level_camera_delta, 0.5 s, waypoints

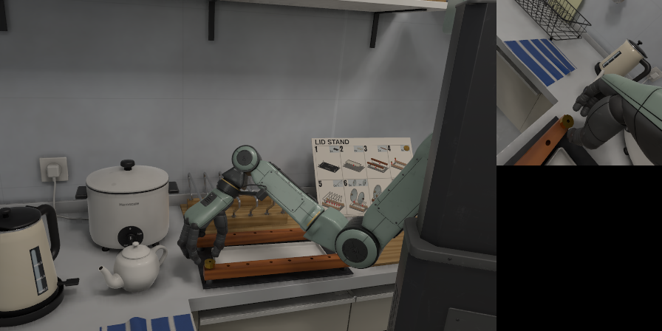R -84 535 929, 0 100 0, -86 0 -51, 36, tips 19 29 149, 31 84 150, 8 84 150, -13 48 80. Base. Camera 619, 1 30 95, 100 -5 0

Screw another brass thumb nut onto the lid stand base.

R515514490500500499500t500500500 B500500500
